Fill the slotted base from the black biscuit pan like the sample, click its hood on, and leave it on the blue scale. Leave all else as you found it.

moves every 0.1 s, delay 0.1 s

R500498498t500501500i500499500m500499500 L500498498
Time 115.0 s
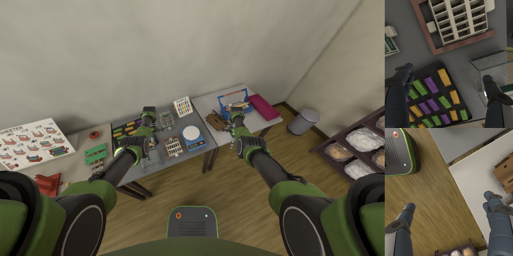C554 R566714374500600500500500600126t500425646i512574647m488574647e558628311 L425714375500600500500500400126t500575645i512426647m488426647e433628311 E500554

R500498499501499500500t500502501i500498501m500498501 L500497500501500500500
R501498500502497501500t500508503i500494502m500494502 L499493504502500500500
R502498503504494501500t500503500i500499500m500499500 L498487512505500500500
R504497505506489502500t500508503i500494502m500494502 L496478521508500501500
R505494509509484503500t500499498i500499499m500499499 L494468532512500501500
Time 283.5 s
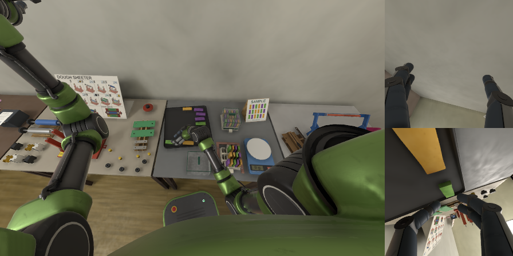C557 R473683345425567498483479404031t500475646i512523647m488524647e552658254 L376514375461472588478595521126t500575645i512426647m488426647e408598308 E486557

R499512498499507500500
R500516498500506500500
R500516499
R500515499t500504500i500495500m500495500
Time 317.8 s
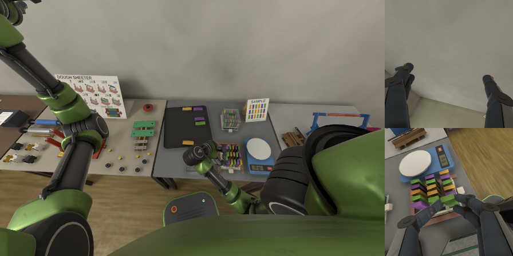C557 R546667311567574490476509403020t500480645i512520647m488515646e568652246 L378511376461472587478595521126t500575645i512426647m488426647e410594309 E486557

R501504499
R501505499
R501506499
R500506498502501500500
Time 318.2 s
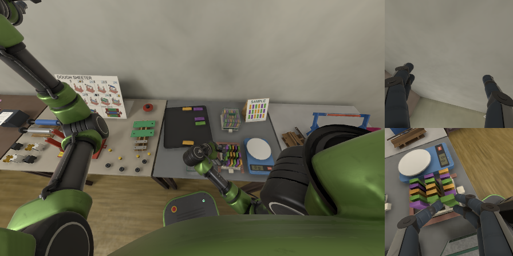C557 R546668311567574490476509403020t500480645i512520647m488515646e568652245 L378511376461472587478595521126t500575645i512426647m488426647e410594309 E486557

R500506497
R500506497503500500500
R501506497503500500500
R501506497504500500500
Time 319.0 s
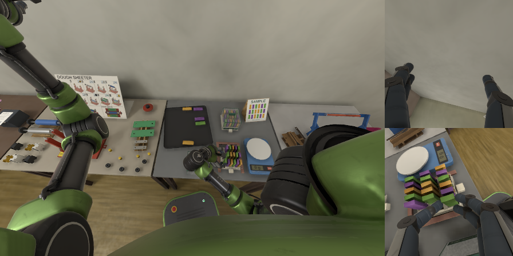C557 R546673310567574495476516404020t500480645i512520647m488515646e571652244 L378511376461472587478595521126t500575645i512426647m488426647e410594309 E486557

hold
hold
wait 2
R501500499t500502500i500497500
Rt500501500i500499500
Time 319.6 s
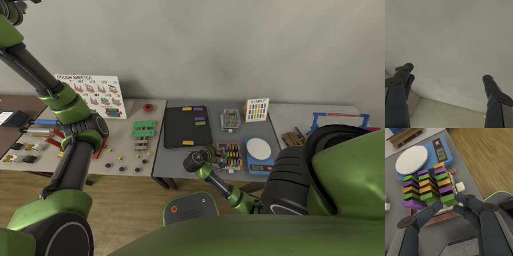C557 R546674310567574496475517405020t500480645i512520647m488515646e572651244 L378511376461472587478595521126t500575645i512426647m488426647e410594309 E486557

Rt500498500i500501500m500502500
Rt500497500i500503500m500503500
Rt500496500i500504500m500504500
Rm500504500
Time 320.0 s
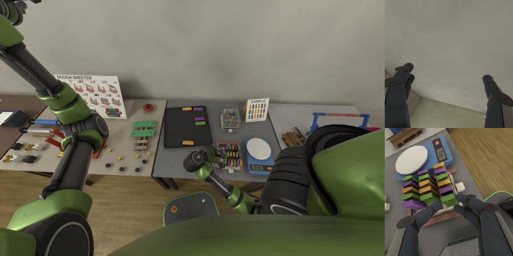C557 R546674310567574496475517405024t500478646i512521647m488516646e572651244 L378511376461472587478595521126t500575645i512426647m488426647e410594309 E486557

Ri500501500m500505501
Rm500505501
R498497499i500499499
R494493498m500502500
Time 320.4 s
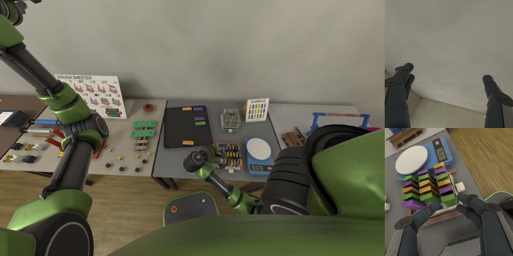C557 R546674310567574496475517405030t500475646i512524647m488521647e572651244 L378511376461472587478595521126t500575645i512426647m488426647e410594309 E486557

R492487505500500502500
R492481517500499506500
R493481535500499514500
R492484552500499522500
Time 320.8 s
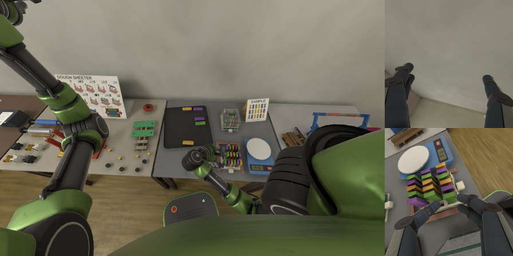C557 R543670313564577496475516404031t500475646i512523646m488523647e567653246 L378511376461472587478595521126t500575645i512426647m488426647e410594309 E486557

R490490567500498527500
R488494576500498529500
R487497582500498529500
R486499584500498528500
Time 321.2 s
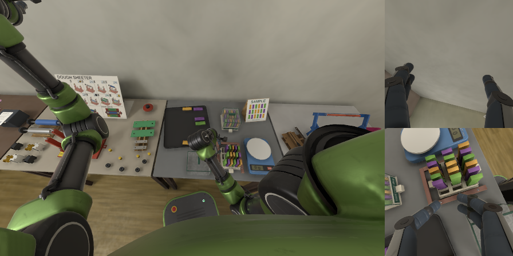C557 R540667331543590495473508404031t500475646i512523646m488523647e557654253 L378511376461472587478595521126t500575645i512426647m488426647e410594309 E486557

R486501585501498527500
R486503585501498526500
R486505585501498526500
R486506584501498526500
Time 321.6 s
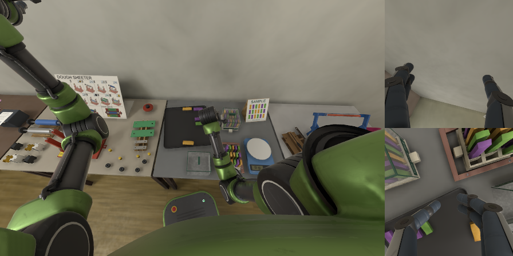C557 R532671357513599495473499404031t500475646i512523646m488523647e546656271 L376514375461472588478595521126t500575645i512426647m488426647e408598308 E486557

R486508584500498526500
R486510583500498527500
R486511580500499527500
R487512574501499528500
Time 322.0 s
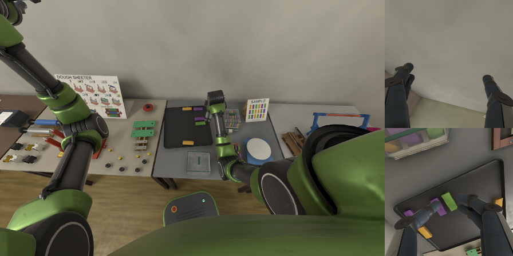C557 R527674385484599494477490403031t500475646i512523646m488523647e545650292 L376514375461472588478595521126t500575645i512426647m488426647e408598308 E486557

R488513565501499527500
R490513556500499527500
R492513545500499524500
R495513533500500521500
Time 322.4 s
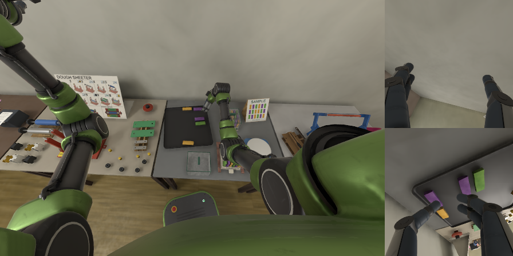C557 R522678408455589493483484403031t500475646i512523646m488523647e549640310 L376514374461472588478595521126t500575645i512426647m488426647e408598308 E486557

R496512521501500516500
R497511512501500512500
R498507506501500507500
R499504502500500504500
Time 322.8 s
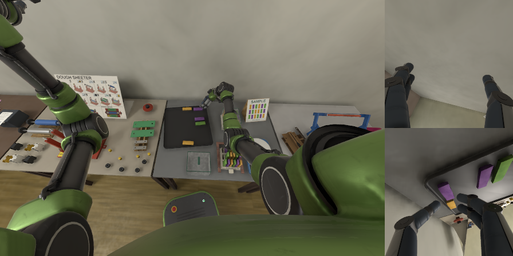C557 R520682418438578492487481403031t500475646i512523646m488523647e552633318 L376514374461472588478595521126t500575645i512426647m488426647e408598308 E486557

R499501500
hold
hold
hold
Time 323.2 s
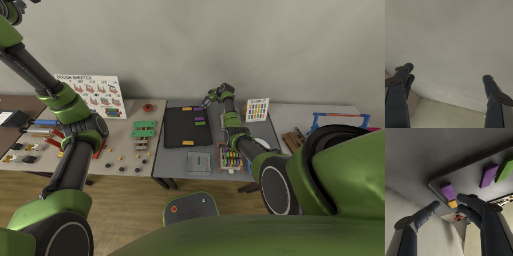C557 R520683419435576492488480403031t500475646i512523646m488523647e553632319 L376514374461472588478595521126t500575645i512426647m488426647e408598308 E486557

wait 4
R499502498
R499506498501501500500
R499512497
R500516497501502500500
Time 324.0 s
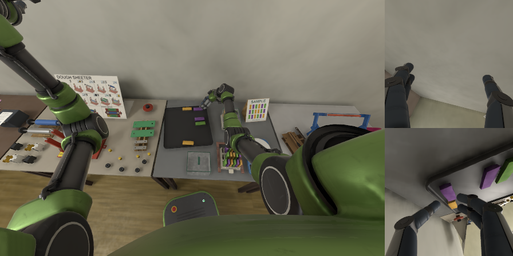C557 R520684418435576493488480403031t500475646i512523646m488523647e552632319 L376514374461472588478595521126t500575645i512426647m488426647e408598308 E486557

R500516498
R500514498t500505500i500497500m500496500
R500510499t500506500i500496500m500495500
R500507499t500505500i500496500m500495500
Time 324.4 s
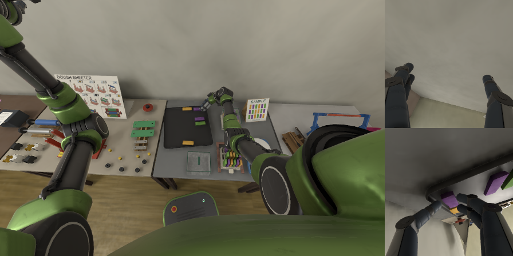C557 R520690418435576494486481403024t500480645i512521646m488521647e552633318 L376514374461472588478595521126t500575645i512426647m488426647e408598308 E486557

Rt500501500i500501500m500499500
Rt500502499i500497499m500499499
Rt500504498i500493498m500497498
Rt500505498i500492498m500496498
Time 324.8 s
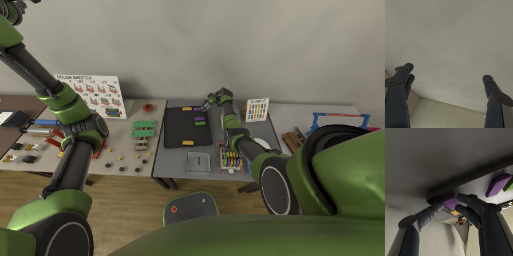C557 R520690419435576495486481403021t500482645i512523647m488518646e552633318 L376514375461472588478595521126t500575645i512426647m488426647e408598308 E486557

Ri500491498m500496499
hold
R500498498m500499500
R500494499t500504499
R500489498500500497500
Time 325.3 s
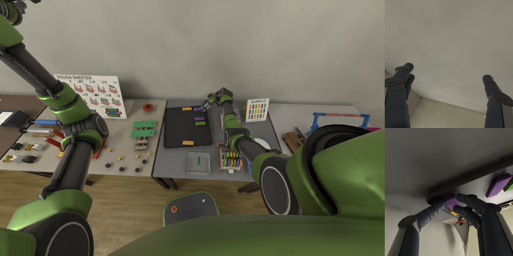C557 R520690418435576494486481403018t500483644i512522646m488514645e552633318 L376514375461472588478595521126t500575645i512426647m488426647e408598308 E486557

R500485496500500493500t500502500i500493498m500501501
R501483490500500487500t500500501i500495499m500503501
R502482481499500481500t500501500
R505480471499500476500
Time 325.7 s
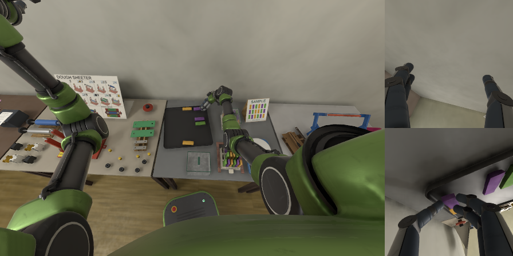C557 R520687417440580494485482403020t500481645i512521647m488515645e551634316 L376514374461472588478595521126t500575645i512426647m488426647e408598308 E486557

R507479461499500472500t500504499m500500501
R510479450499500468500m500499500
R512479440499500466500t500505498i500494498m500498499
R514479431499501466500t500506498m500498499
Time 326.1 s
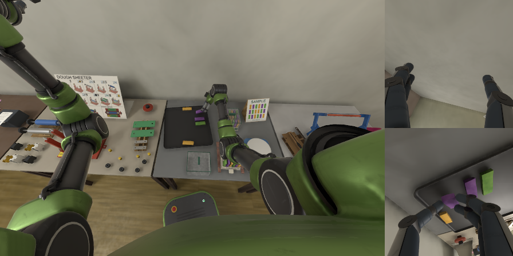C557 R522681406467594494480487403020t500481646i512521647m488517646e546641307 L376514374461472588478595521126t500575645i512426647m488426647e408598308 E486557

R516480426498501466500i500493498m500498499
R517482423498501467500
R517484422498500468500t500506498i500491498m500498500
R518486421498500468500
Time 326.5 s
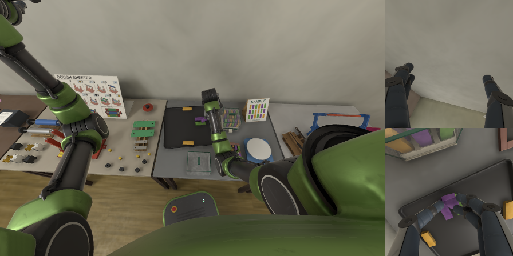C557 R528675383505600493475495403019t500482645i512521647m488514645e542650292 L376514374461472588478595521126t500575645i512426647m488426647e408598308 E486557

R518488421498500468500
R518489421498501467500
R518491421498501467500
R518493422498501467500
